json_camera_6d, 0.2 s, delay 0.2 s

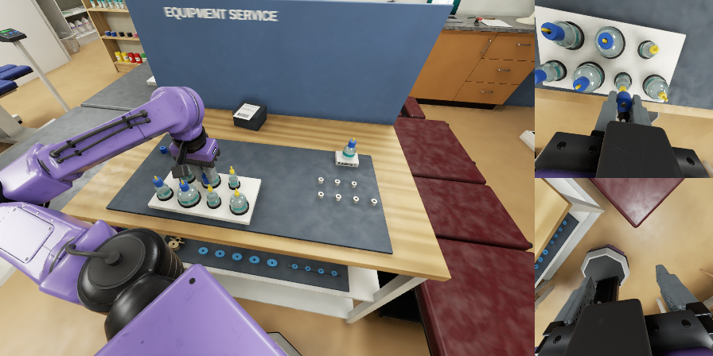R 456 249 258, 0 68 74, 71 52 -48, 94. L -162 -5 567, 2 59 81, 98 16 -14, 23. Base. Head 41 48. Camera 570, 0 -67 -74
{"right": {"position": [0.456, 0.249, 0.258], "rotation": [0.709, -0.521, 0.475, 0.705, 0.522, -0.480], "gripper": 0.094}, "left": {"position": [-0.162, -0.005, 0.567], "rotation": [0.213, -0.791, 0.574, 0.977, 0.160, -0.142], "gripper": 0.023}, "base": [0.000, 0.000, 0.000], "head": [0.712, 0.833]}

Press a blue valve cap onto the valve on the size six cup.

{"right": {"position": [0.457, 0.248, 0.258], "rotation": [0.709, -0.521, 0.476, 0.705, 0.522, -0.479], "gripper": 0.094}, "left": {"position": [-0.162, 0.018, 0.592], "rotation": [0.213, -0.791, 0.574, 0.977, 0.160, -0.142], "gripper": 0.000}, "base": [0.000, 0.000, 0.000], "head": [0.712, 0.833]}
